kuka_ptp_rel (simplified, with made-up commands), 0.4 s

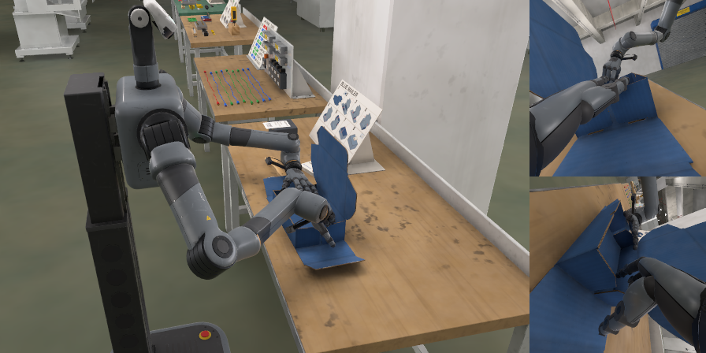R joints 10 51 -35 116 54 -39 -48, 534 -145 51, 49 1 -87, 16 98 10, 62, tips 17 -7 123, 28 100 125, 6 44 75, -13 40 67. L joints 25 34 -27 72 114 -78 -71, 495 107 18, -28 -55 -78, -20 83 -52, 47, tips 71 -88 86, 34 -146 92, 6 -157 97, -22 -148 91. Torso joints 693. Base. Camera 44 -1319 907, 21 86 -46, 97 -24 -1

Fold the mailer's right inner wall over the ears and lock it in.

R: PTP_REL {A1 -0.11, A2 4.62, A3 6.70, A4 3.59, A5 9.53, A6 -5.06, A7 7.35}
R: GRIP(42.2)
R: SET_thumb({thumb_x 0.2, thumb_y 6.3, thumb_z -0.2})
R: SET_index({index_x -1.2, index_y -7.8, index_z -0.8})
L: PTP_REL {A1 -0.13, A2 0.08, A3 0.01, A4 0.25, A5 0.00, A6 0.08, A7 0.05}
L: GRIP(52.9)
